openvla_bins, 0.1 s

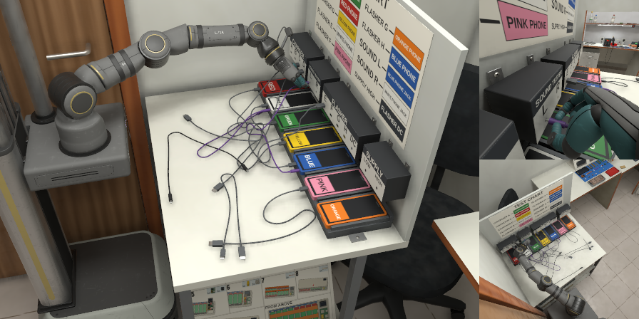R 205 -230 1556, 67 47 58, 18 65 -74, 0, tips 13 30 90, 16 45 93, 6 38 52. Base. Camera 1760, -1 -76 -65

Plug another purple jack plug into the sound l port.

129 128 128 128 129 127 0 128 128 128 128 128 128 128 128 128 128 128 128
